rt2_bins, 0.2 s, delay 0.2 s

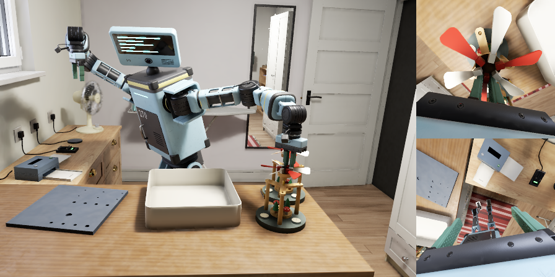R 412 -132 490, 0 0 -100, 0 -100 0, 110. L -108 813 222, 0 0 -100, 19 -98 0, 14. Base. Camera 870 1632 666, -56 -78 -27, -82 58 3

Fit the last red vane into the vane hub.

0 128 128 128 128 128 128 0 128 128 134 128 128 128 223 128 128 128
